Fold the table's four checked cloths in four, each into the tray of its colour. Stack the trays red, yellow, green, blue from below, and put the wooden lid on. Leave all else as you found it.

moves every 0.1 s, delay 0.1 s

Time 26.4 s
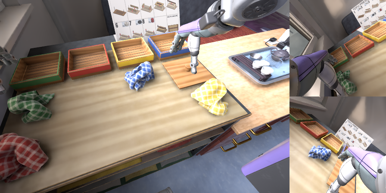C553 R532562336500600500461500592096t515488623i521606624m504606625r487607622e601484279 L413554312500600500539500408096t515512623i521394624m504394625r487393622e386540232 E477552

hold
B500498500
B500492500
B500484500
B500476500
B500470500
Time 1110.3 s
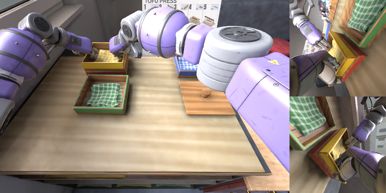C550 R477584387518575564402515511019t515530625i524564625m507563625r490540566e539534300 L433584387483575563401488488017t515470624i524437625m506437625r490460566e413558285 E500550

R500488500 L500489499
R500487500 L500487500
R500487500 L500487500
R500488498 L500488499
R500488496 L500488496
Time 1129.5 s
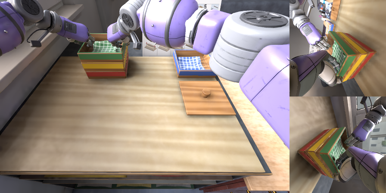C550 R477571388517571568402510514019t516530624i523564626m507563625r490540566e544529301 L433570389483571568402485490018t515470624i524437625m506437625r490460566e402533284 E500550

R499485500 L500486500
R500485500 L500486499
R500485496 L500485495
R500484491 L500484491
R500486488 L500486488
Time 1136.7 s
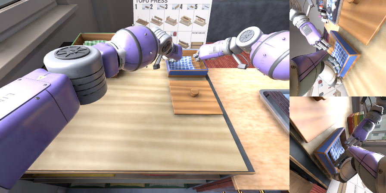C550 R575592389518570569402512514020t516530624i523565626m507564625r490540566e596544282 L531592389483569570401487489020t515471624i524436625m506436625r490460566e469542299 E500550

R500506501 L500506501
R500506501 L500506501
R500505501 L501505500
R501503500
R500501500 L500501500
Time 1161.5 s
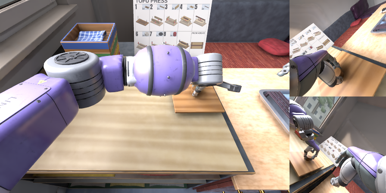C550 R605563314478586546463449578050t515515624i524579626m506579625r490540566e623533201 L553596338503600508463509407019t515471624i523437625m506437624r489457556e467544299 E500550

L497484499e497488503
L496482499
R500500500 L495480500
L495482500
L496486501
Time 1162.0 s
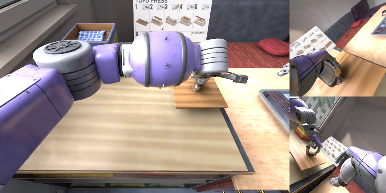C550 R605562314478586546463449578050t515515624i524579626m506579625r490540566e623533201 L552587337503600508463509407019t515471624i523437625m506437624r489457556e465539300 E500550

L498492500
hold
hold
L500499500
L499498500
L496494501
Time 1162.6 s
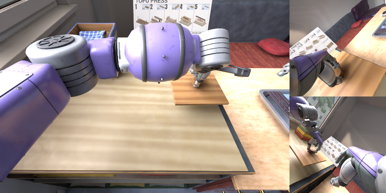C550 R605562314478586546463449578050t515515624i524579626m506579625r490540566e623533201 L550583338503600508463509407019t515471624i523437625m506437624r489457556e464538300 E500550

L491488503
L484481506
L479475508
L476473509e480483503
L476473510
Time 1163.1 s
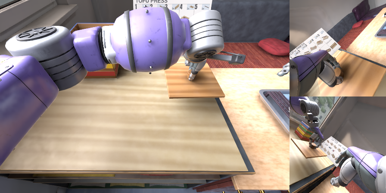C550 R605562314478586546463449578050t515515624i524579626m506579625r490540566e623533201 L543575340503600508463509407019t515471624i523437625m506437624r489457556e459534301 E500550

L476475511
L476476512
L475477512
L475478513
L475480513
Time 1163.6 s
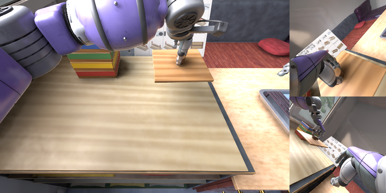C550 R605562314478586546463449578050t515515624i524579626m506579625r490540566e623533201 L531562346503600508463509407019t515471624i523437625m506437624r489457556e448528302 E500550

L475481515
L474481516e483488497
L474482517
L473482519
L474483520
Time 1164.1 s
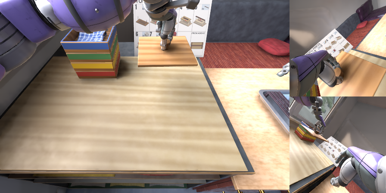C550 R605563314478586546463449578050t515515624i524579626m506579625r490540566e623533201 L519554354503600508463509407019t515471624i523437625m506437624r489457556e439523301 E500550

L474483521
L473485521t501481494i499510497
L472487520
L472490520
L472492519
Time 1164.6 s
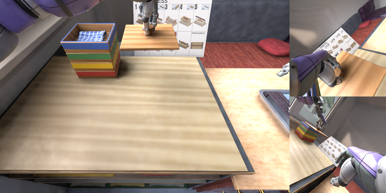C550 R605563314478586546463449578050t515515624i524579626m506579625r490540566e623533201 L505546364503600508463508407018t515471624i524437625m506437624r489457556e433521299 E500550

L472495517
L470498515
L469499514e486499495
L467499514e486497495
L465499513
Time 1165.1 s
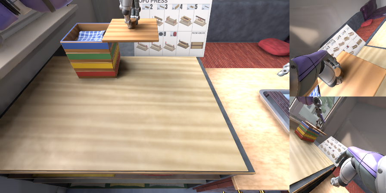C550 R605562314478586546463450578050t515515624i524579626m506579625r490540566e623533201 L488544374503600508463509407018t515471624i524437625m506437624r489457556e427521297 E500550

L465499512
L464500512
L464499512
L465499512
L466500511
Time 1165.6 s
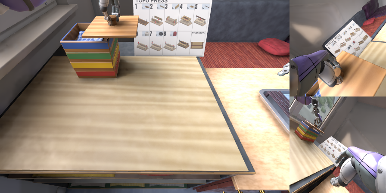C550 R605562314478586546463449578050t515515624i524579626m506579625r490540566e623533201 L472544380503600508463509407018t515471624i524437625m506437624r489457556e421521295 E500550

L468500510
L469500510
L473500509
L475500509
L479500508
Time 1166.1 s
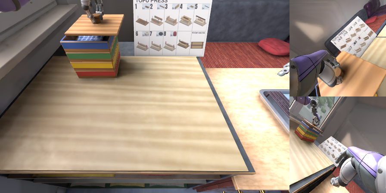C550 R605562314478586546463449578050t515515624i524579626m506579625r490540566e623533201 L454544386503600508463509407018t515471624i524437625m506437624r489457556e419522294 E500550

L482500507
L484501507
L486503506
L488504506
L491504504
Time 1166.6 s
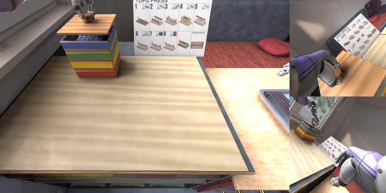C550 R605562314478586546463449578050t515515624i524579626m506579625r490540566e623533201 L445546390503600508463509407018t515471624i524437625m506437624r489457556e420522295 E500550

L495503503
hold
hold
hold
hold
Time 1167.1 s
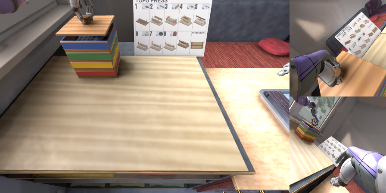C550 R605562314478586546463450578050t515515624i524579626m506579625r490540566e623533201 L443547391503600508463509407018t515471624i524437625m506437624r489457556e421522295 E500550

L500500500500499501500
L500502500
L501503501
L500504501500499501500
L500503500
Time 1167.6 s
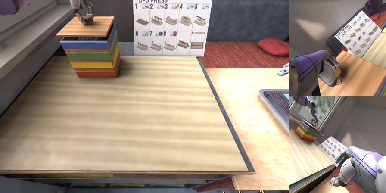C550 R605562314478586546463450578050t515515624i524579626m506579625r490540566e623533201 L443548391502600508464508407018t515471624i524437625m506437624r489457556e421522295 E500550

L500503500500499501500
L500503500
L501503500t503481494m499508497
L500503500e498498499
L500503500
